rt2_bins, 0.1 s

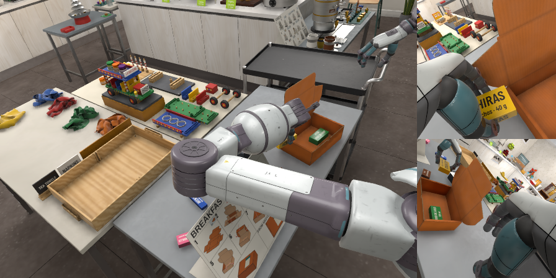R 906 -279 308, 17 16 -97, 16 97 19, 62, tips 21 17 153, 30 99 154, 6 99 154. L 716 210 161, 8 -22 -97, -93 -37 1, 52, tips 21 -20 153, 30 -92 155, 6 -93 155. Base. Camera -158 608 959, 77 -7 -64, -19 -98 -11

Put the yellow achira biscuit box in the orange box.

0 128 128 128 128 128 128 122 128 128 128 128 128 128 128 128 128 136 107 125 128 128 134 174 128 128 128 128 128 128 128 128 128 128 128 128
